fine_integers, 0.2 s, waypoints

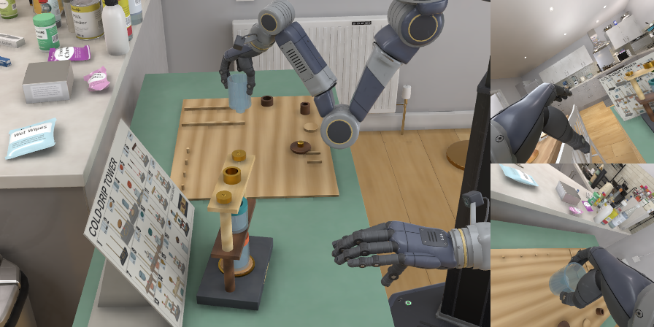R 179 -619 243, 0 0 -100, -19 -98 1, 53, tips 15 12 124, 24 79 126, 6 79 125, -10 43 56, -22 41 51. L 712 -67 289, 26 -68 -69, -43 56 -71, 96, tips 15 12 123, 21 -106 124, 4 -106 125, -13 -107 122, -28 -104 102. Base. Camera 1501 203 1013, -72 -44 -54, -50 86 -3
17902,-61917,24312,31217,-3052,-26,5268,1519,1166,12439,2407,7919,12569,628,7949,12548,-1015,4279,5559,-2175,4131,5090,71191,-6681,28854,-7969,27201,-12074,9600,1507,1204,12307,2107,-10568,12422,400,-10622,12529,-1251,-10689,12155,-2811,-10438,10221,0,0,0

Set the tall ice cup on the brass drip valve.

22889,-60349,26078,31352,-1384,19,3787,1570,2320,12341,2351,7403,12533,630,7337,12440,-1052,4227,5610,-2097,4044,5158,71178,-6668,28858,-7963,27202,-12074,9600,1507,1204,12307,2107,-10568,12422,400,-10622,12529,-1251,-10689,12155,-2811,-10438,10221,-2,-11,1
